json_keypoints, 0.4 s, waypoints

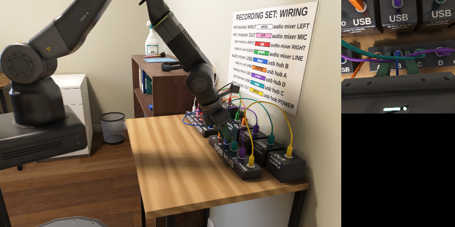R 567 -337 815, 43 -14 -89, -32 -95 0, 28. Base. Camera 20 -835 1153, 52 79 -34, 84 -55 0
{"arm": {"points": [515.9, -319.3, 921.5, 575.1, -313.9, 814.6, 559.7, -359.3, 814.5]}, "base": [0.0, 0.0, 0.000]}

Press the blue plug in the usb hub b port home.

{"arm": {"points": [460.9, -300.7, 1008.3, 524.7, -296.9, 904.0, 509.3, -342.2, 903.9]}, "base": [-0.2, 0.0, 0.000]}
